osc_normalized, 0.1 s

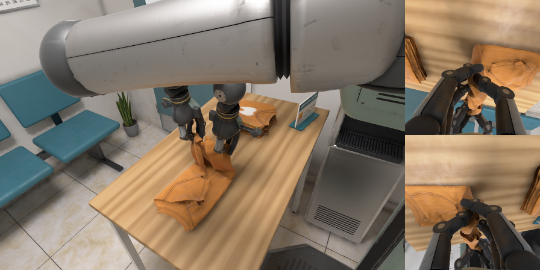R 508 36 143, -6 -15 -99, 7 -99 15, 5, tips 0 -6 143, 23 -12 141, 0 17 147, -23 1 146. L 395 24 141, 18 -15 -97, -6 99 -16, 4, tips 0 9 143, 23 10 141, 0 -13 148, -23 -2 146. Base. Camera 84 481 618, 52 -60 -61, -79 -60 -8

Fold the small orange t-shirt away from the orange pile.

[0.001, 0.004, 0.003, 0.000, 0.000, 0.000, 1.00, 0.000, 0.000, 0.000, 0.000, 0.000, 0.000, 0.000, 0.000, 0.000, 0.000, 0.000, 0.000, 0.000, 0.002, 0.000, 0.000, 0.000, 0.000, 1.00, 0.000, 0.000, 0.000, 0.000, 0.000, 0.000, 0.000, 0.000, 0.000, 0.000, 0.000, 0.000, 0.000, 0.000, 0.000]
